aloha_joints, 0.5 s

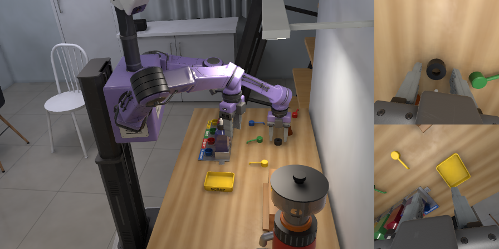R joints 153 43 37 120 -28 -85 108, 420 -200 231, 0 0 -100, -56 -83 0, 50. L joints 84 -1 80 39 -57 -95 -35, 628 26 32, 0 0 -100, -97 23 0, 50. Torso joints 702. Base. Camera 370 -1279 905, -9 86 -51, 99 5 -10
[1.468, -0.011, 1.391, 0.683, -0.998, -1.652, -0.605, 0.53, 2.678, 0.750, 0.648, 2.088, -0.487, -1.486, 1.890, 0.53, 0.702, 0.000, 0.000, 0.000]

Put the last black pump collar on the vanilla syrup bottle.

[1.439, -0.034, 1.375, 0.638, -1.011, -1.616, -0.640, 0.11, 2.678, 0.750, 0.648, 2.087, -0.487, -1.485, 1.890, 0.53, 0.702, 0.000, 0.000, 0.000]
